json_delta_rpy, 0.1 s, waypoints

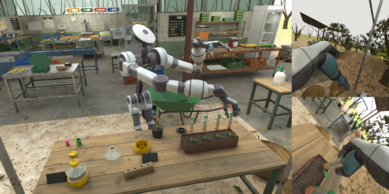R 900 282 280, 32 -6 -95, 26 96 3, 42, tips 21 27 154, 34 89 155, 9 90 155. L 591 450 714, 81 -20 -55, -49 -75 -44, 119, tips 21 14 152, 30 -130 154, 6 -130 154. Base. Camera 1609 -964 1041, -77 48 -42, 54 84 -2

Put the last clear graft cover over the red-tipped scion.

{"right": {"position": {"x": 0.0, "y": -0.2, "z": 40.1}, "grip": 0.39, "thumb": {"thumb_x": 0.0, "thumb_y": -4.0, "thumb_z": 0.0}, "index": {"index_x": 0.0, "index_y": 4.0, "index_z": 0.0}, "middle": {"middle_x": 0.0, "middle_y": 3.0, "middle_z": 0.0}}, "left": {"position": {"x": 0.0, "y": -0.2, "z": -0.6}, "rotation": {"roll": 0.1, "pitch": 0.1, "yaw": 0.0}, "thumb": {"thumb_x": -0.1, "thumb_y": 0.0, "thumb_z": 0.0}, "index": {"index_x": 0.0, "index_y": 0.1, "index_z": 0.0}, "middle": {"middle_x": 0.0, "middle_y": 0.1, "middle_z": 0.0}}, "base": {"forward": -0.5, "left": 0.1, "turn_left": 0.1}}
